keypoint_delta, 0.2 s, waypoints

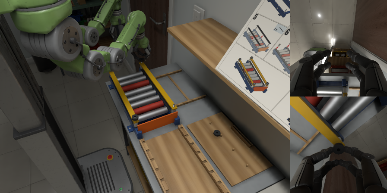R -46 676 1071, 6 98 20, -95 0 30, 23, tips 18 -19 146, 18 20 146, -18 6 142, -18 -6 142. L -192 649 1276, 0 100 0, 92 0 39, 39, tips 18 28 146, 18 -28 147, -18 -28 147, -18 27 147. Base. Camera 799, -3 68 73, 100 5 0

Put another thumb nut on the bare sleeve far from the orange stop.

R499502500487500504515500495t500513495i500482493m500494497r500506497 L500500500504500501496500498t500501500i500500500m500500500r500500500 B500500500
